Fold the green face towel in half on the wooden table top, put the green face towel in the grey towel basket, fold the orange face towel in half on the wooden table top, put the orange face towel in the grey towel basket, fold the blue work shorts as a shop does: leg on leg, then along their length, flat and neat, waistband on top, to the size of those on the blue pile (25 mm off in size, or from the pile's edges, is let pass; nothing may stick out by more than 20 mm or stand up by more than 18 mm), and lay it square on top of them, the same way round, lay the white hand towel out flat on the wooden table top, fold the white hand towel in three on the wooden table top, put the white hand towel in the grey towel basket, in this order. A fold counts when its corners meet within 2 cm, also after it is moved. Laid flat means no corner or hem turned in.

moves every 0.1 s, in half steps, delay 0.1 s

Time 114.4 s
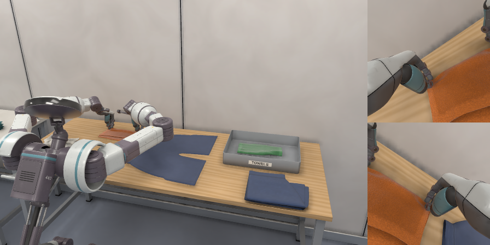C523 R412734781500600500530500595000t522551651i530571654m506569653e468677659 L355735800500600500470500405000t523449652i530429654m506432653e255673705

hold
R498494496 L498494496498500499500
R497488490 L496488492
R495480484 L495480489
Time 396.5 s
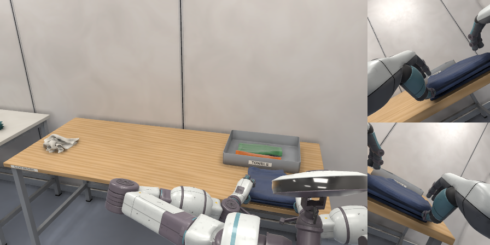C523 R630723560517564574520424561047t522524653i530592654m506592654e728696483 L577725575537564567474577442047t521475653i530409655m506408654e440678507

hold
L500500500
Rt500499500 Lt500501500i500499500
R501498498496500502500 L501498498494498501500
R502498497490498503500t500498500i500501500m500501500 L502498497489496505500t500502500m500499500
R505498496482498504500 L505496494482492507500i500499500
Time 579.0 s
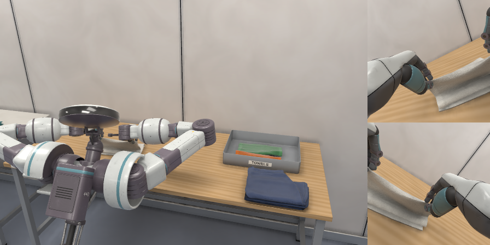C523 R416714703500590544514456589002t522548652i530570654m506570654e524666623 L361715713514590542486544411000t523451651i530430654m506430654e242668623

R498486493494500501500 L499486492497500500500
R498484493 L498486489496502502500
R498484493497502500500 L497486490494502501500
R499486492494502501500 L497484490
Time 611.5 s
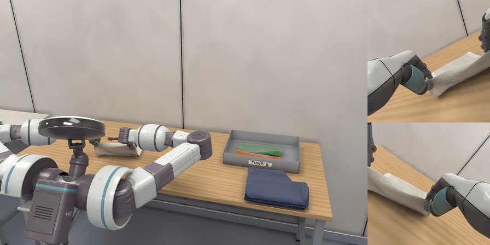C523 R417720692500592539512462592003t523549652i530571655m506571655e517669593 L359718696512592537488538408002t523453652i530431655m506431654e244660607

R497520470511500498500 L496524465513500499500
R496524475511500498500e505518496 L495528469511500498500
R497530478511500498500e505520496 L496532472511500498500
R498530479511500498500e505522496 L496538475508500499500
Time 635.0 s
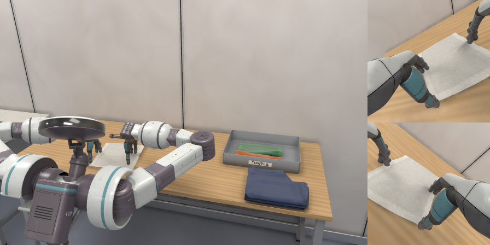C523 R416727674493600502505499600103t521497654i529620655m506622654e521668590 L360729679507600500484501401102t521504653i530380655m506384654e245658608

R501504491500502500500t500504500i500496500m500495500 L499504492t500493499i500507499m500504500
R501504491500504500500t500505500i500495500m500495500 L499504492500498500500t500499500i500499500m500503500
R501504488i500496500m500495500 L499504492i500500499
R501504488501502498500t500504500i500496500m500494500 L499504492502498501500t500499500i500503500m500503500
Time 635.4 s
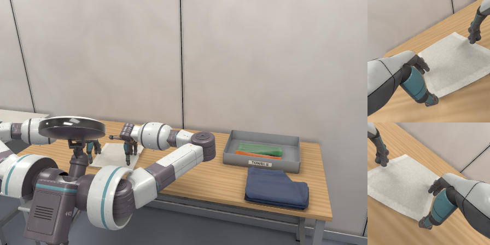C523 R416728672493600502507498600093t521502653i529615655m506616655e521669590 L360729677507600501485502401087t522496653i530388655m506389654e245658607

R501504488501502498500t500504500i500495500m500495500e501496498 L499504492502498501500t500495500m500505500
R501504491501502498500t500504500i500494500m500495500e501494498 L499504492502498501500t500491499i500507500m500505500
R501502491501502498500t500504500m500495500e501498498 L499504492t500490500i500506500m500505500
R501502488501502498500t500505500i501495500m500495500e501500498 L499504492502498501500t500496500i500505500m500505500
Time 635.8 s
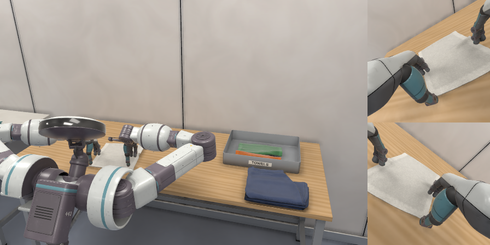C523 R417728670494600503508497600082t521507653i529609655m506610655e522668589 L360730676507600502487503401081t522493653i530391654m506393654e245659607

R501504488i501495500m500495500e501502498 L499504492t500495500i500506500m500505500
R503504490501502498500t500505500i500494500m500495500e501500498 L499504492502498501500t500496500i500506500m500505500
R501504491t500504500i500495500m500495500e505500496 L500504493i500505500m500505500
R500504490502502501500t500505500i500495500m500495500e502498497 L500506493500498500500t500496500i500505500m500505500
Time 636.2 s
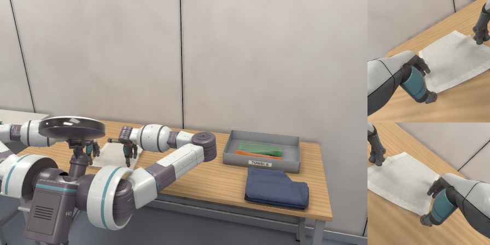C523 R417729668495600504510496599071t521512653i530603655m506604655e522669589 L359731674506600503488504401067t522486653i530399654m506399654e244659607

R499508492500502500500i500495500m500495500e500502500 L500508493t500496500i500505500m500505500
R500510493t500505500i500495500m500495500 L499510494t500496500i500505500m500505500
R501512496i500495500m500495500 L500510497t500496500i500505500m500505500
R500512497t500505500i500495500m500495500 L500512497t500496500i500505500m500505500
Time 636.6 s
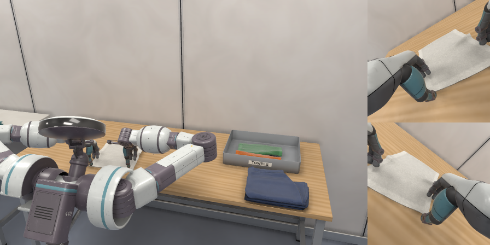C523 R417730666495600505511496599060t522517653i530597655m506597655e522669588 L359733672506600504489504401056t522482653i530405654m506405654e244660607

R498510496t500504500i500495500m500495500 L501512496t500496500i500504500
R498510496t500504500i500496500m500495500 L499512494t500496500e496514499
R500512497t500504500i500497500 L500512497t500496500e497514500
R500514500t500504500 L500514500t500498500i500501500m500501500e499508502
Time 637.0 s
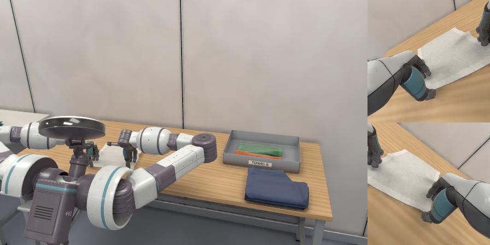C523 R417733665495600505511496599049t522522653i530591655m506591655e523670588 L359735672506600503489504401047t522477653i530410654m506410654e244661607

R500516500t500502500i500497500m500499500 L502514501t500494499i500504499m500503499e500504503
R500512500t500506499i500495499m500498499 L500512500t500498500i501500500m500501500e503502502
R500510500t499500500i500501500m499500500 Lt500496500i500502500m500501500
Rt500501500i500502500m500501500 Lt500501501i500498501m500499501
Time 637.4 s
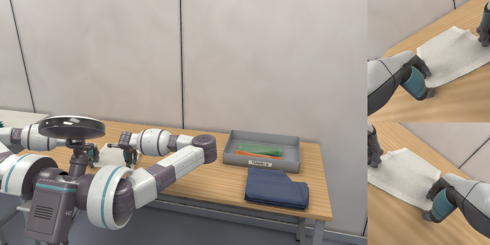C523 R417735665495600505511496599044t522525653i530588655m506589655e522672589 L359737672506600503489504401041t522473653i530412654m506411654e244662608

L500502500
Ri500502500 L500504500m499499501
Lt500501500
Ri500501500 Lt500499500i500501500m500501500
R500502503t500504500i500497500m500499500 L500504503m500501500
R499504504t500501500i500499500 L499504504t500497500i500503500m500503500
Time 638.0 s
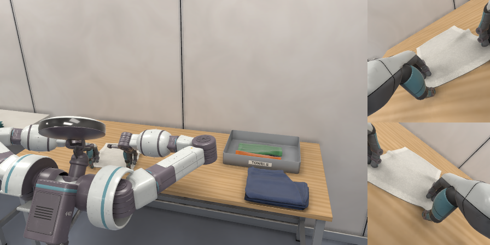C523 R417736665495600505511496599043t521526653i530590654m506589654e523672589 L359738671506600504489504401041t522473653i530411655m506411654e244662607

R501504506t500503500i500497500m500497500 L501504506t500494499i500504499m500501500
R501502506t500503500i500499500m500499500 L501502506t500488498i500507499m500503500
R501502506t500508499i500496500m500498500 L501502506t501485497i500509498m500504499
R501502506t501513497i500493498m500497499 L499502504t501488497m500504499
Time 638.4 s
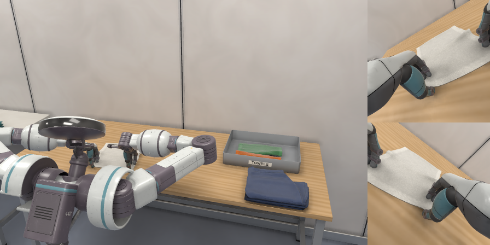C523 R417736666495600505511496599037t522529653i530586654m506587654e522673589 L359738672506600504489504401032t522467653i530415654m506414654e245662608

R501502506t501513497i500492498m500496499 L499502504t501491498i500506499m500504499
R499502504t501510498i500493499m500496500 L501502506t500495499i500504499m500503500
R499500504i500496500m500497500 L501500506m500503500
R499500504t500503500i500497500m500497500 L499500504t500497499i500503499m500503500
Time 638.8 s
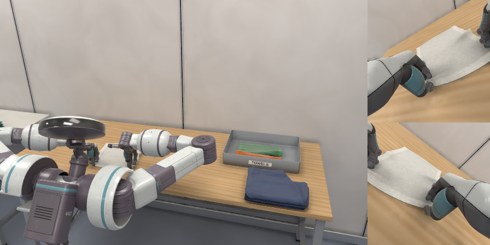C523 R417736667496600505511496599018t523543650i530579653m506583653e522673589 L359738673506600504489504401014t523455650i530423653m506419653e245662608

R499500504t500503500i500496500m500497500 L499500504t500497499i500503500
R499500504t500504499m500497500 L501502506i500503500m500502500
R501500506t500504499i500496499m500497500 L501502506t500497500
Rt500504499i500496499m500497500 L501500506i500502500m500501500
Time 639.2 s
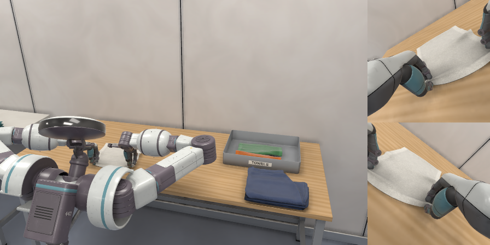C523 R417736668496600505511496599010t523547650i530575653m506579653e522673589 L359738674506600504489504401008t523453650i530426652m506422653e245662609

R499500504m500497500 Lt500497500i500502500m500501501
R499500504 L502500504t500497500i500503500m500502501
R501500506t500503500i500498500m500498500 L501502506t500496499m500502500
R501502506i500497500 Lt500495499i500504499m500503500
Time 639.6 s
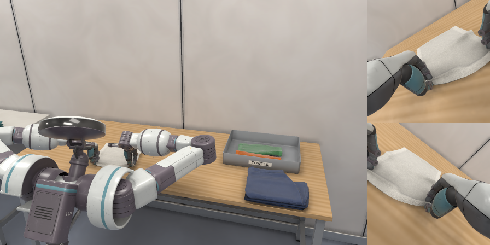C523 R417736669496600505511496599005t523549650i530572652m506575653e521673590 L360738675506600504489504401006t523452650i530427653m506424653e246662609

R501502506t500504499m500498500 L500502503i500505499
R499500504t500504499i500496499m500498500 L500502503
Rt500505499i500496499m500498500 L500502503t500494499m500502500
Ri500495499 L500502503i500505498m500502499
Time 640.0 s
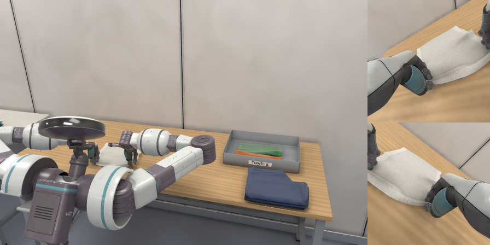C523 R417736670495600505511496599003t523549650i530572653m506574653e521673590 L360738676506600504489504401004t523452651i530428653m506426653e246661609

Rm500498500 Lt500493498m500502499
Rt500506498 Li500506498m500503499
Ri499494498m500498500
Rt500507498
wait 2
Ri500493498m500498499
hold
Rt500507498
hold
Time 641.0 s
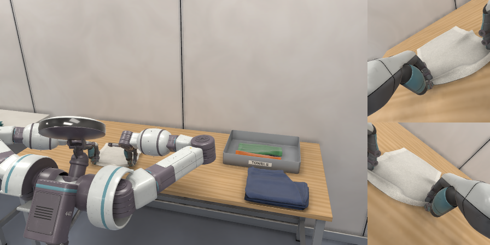C523 R417736670495600505511496599000t523550651i529572654m506570653e521673590 L360738676506600504489504401003t523451651i530428653m506427653e246661609

hold
R500500500t500510497i500491497m500498500 L500500500t500490497i500508498m500503499
Rt500511496
R500498500i500490497m500497499 L500500500m500504499
Rt500511496 L500498500t500489496i499509497
R500498500 Lm500504499
Ri500490496 Lt500488496
Rt501512496
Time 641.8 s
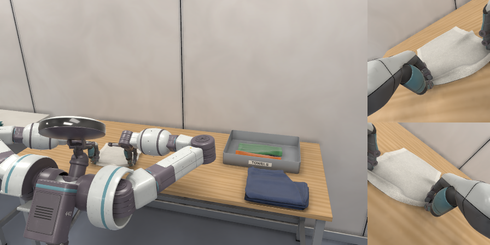C523 R417736670495600505511496599000t523550651i530571654m506569653e521673590 L360737676506600504489504401003t523451651i529429654m506428654e246661609

R502498501 Li500509497m501504498
hold
R499498502 L500498500i500510497
R499494502e500490500 L500492503
R500488503e501484498 L501488506
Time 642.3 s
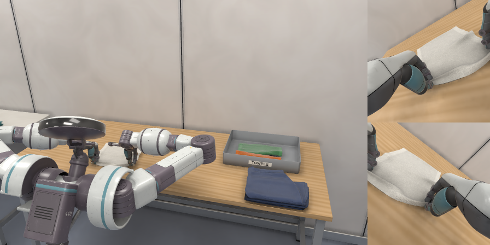C523 R417735670495600505511496599000t523551651i530572654m506569653e521673590 L360737676506600503489504401002t523451652i530429654m506428653e246661609

R501484506 L501484506m500505499
R501484506 L500484503t500487496
R501484506 L499484504
R499484504 L501486506
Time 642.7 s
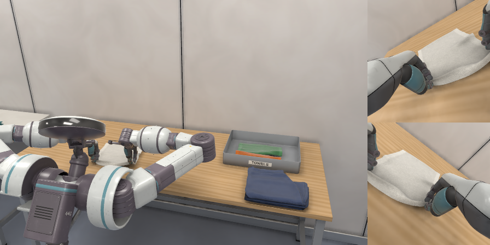C523 R417732671495600505511496599000t523551651i530572654m506569653e521670590 L360734677506600504489504401002t523451652i530429654m506428654e246660609

R499484504 L501484506t500486495i500511496m500505498
R501486506 L502484504
R502490504 L500490503
hold
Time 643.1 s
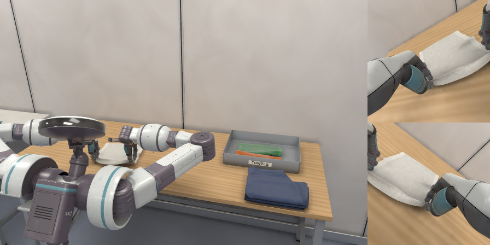C523 R417729672495600505511496599000t523551651i530572654m506569653e521669590 L360731678506600504489504401002t523451652i530429654m506428654e246658609

R500500500
hold
R500500500 L500498500
R500492503 L500492503
R500484507 L501484508
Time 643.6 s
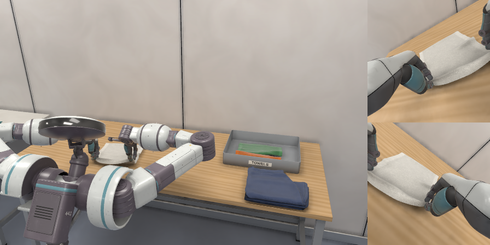C523 R417729672495600505511496599000t523551651i530572654m506569653e521669590 L360730678506600503489504401002t523451652i530429654m506429654e246658609

R499476514 L501474516
R500470517 L500468520
R500468520500502500500e491478506 L502466524e505490504
R501470523e491478506 L501468526500502500500e506494505
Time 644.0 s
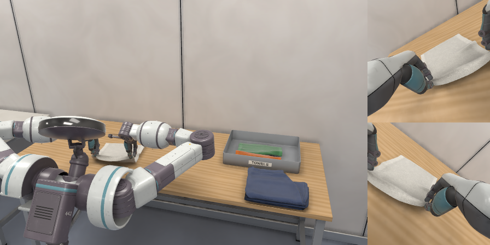C523 R417724674495600505511496599000t523551651i530572654m506569653e520667591 L360726681506600503489504401002t523451652i530429654m506429654e247656609

R501470526 L502470528e508490506
R501472526497500500500 L502472531497502500500e511486508
R502474528 L505472531e515484511
R504474532497502500500 L504472532497500500500e516486512
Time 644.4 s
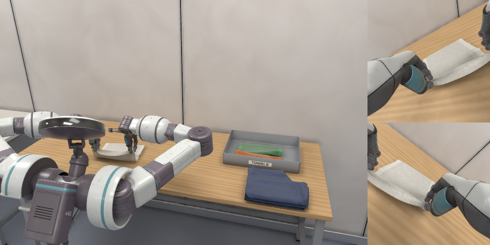C523 R417718679495600504512497599000t523551651i530572654m506569653e518663592 L360719687506600502488503401002t523451652i530429654m506429654e249654611

R502476534497502500500 L502474534e513492512
R502478534 L503480537497500500500e515490513
R503484537497500500500 L504486538497502500500
R504492538496500502500 L503490540497502500500
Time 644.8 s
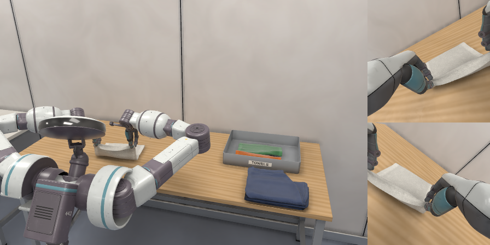C523 R418713685495600502513499599000t523551651i530572654m506569653e515660594 L361714692505600501488501401002t523451652i530429654m506429654e252652613

R503494540494500501500 L504492542496500499500
R503496540494502501500 L504496542494500501500
R503496540494502501500 L504496542494500501500
R505498541494500501500e478498516 L504498542494502501500
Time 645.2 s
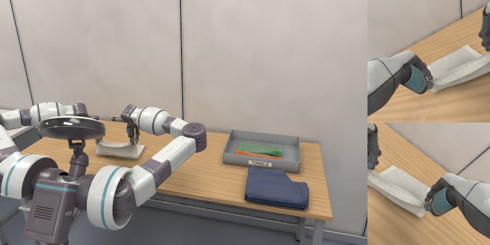C523 R418711694494600497513503599000t523551651i530571654m506569653e510661598 L362712702505600497487497401002t523451652i530429654m506429654e257649617

R505500541494500501500e475492517 L504500542494502501500
R502502541494502501500e475498517 L505502541494500501500
R502506541 L505508541494500501500
R502514538494500501500 L503516540494500501500
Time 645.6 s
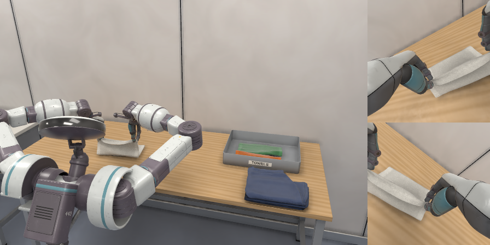C523 R419711702494600493514508599000t523551652i530571654m506569653e505660601 L363712711504600492486492401002t523451652i530429654m506429654e262648621

R504520538494500501500 L503520540494500501500
R504522538494500501500 L504522538494502501500e527514524
R503524537494502501500 L502524534494502501500
R502524534 L501524533494500501500
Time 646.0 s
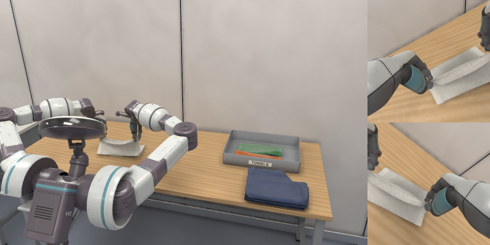C523 R420715710493599488514513598000t523551652i530571654m506569653e500663605 L363716718503599487486488402002t523451652i530429654m506429654e268649626

R502528531496500499500 L502526531
R505528531494500501500 L503530530496500502500
R503532527494500501500 L503532527494500501500
R504534525496500502500 L503532527494500501500
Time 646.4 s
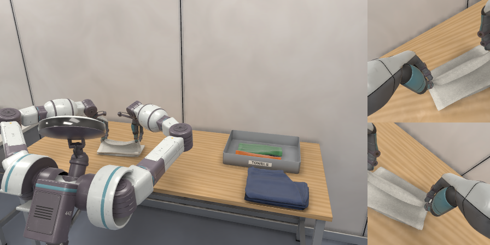C523 R420719716493599485514516598000t523551652i530571654m506569653e494667609 L364721724503599484486484402002t523451652i530429654m506429654e273651631

R502530521497500500500 L502530521497500500500
R502526514497500500500e486508509 L502528514497500500500
R501520508 L500522510
R501514506 L501516506
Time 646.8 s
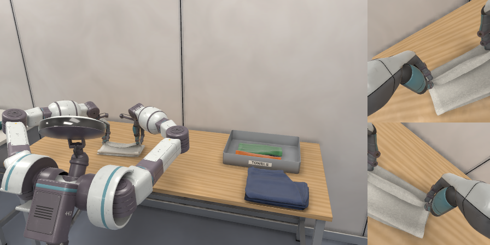C523 R421727721492598481514520597000t523550652i530571654m506569653e490670612 L364728729502598480486480403002t523451652i530430654m506429654e278653634

hold
L500502500
R500500500
hold
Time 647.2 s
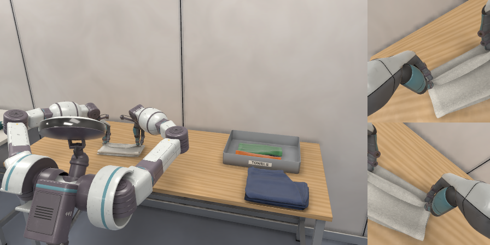C523 R421728722492598481514520597000t523550652i530571654m506569653e489671612 L364730730502598479486480403002t523451652i530430654m506429654e278654634

hold
R500504503506500499500 L502504501504500498500
R500506503511500498500 L502506504511500498500
R500508503514500498500 L502508504514500498500
R501508506514500498500 L503506502514500498500
